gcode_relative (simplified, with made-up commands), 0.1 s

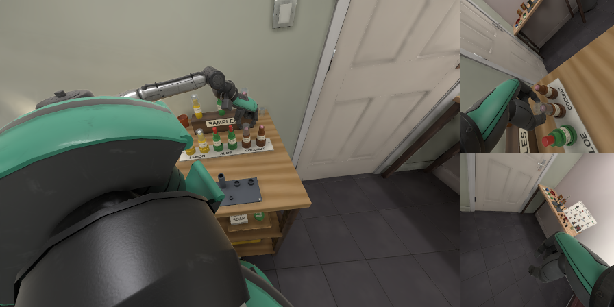R 391 -370 272, 0 0 -100, 98 18 0, 10, tips 15 29 125, 15 65 125, 6 43 74, -10 40 66, -21 39 59. L 393 470 113, 3 15 -99, -93 37 3, 14, tips 15 -26 125, 15 -65 125, 7 -44 65, -10 -42 57, -22 -41 52. Base. Head 57 42. Camera 94 70 469, 33 62 -71, 83 -55 -10

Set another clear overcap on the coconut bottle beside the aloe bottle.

T1 G91 G1 X0.0 Y0.0 Z0.0 A0.0 B0.0 C0.0 S10.3
T2 G91 G1 X-0.5 Y-0.7 Z0.5 A0.0 B0.0 C0.0 S11.3
T2 M100 (thumb) 0.0 3.0 1.0
T2 M100 (index) 0.0 -2.0 1.0
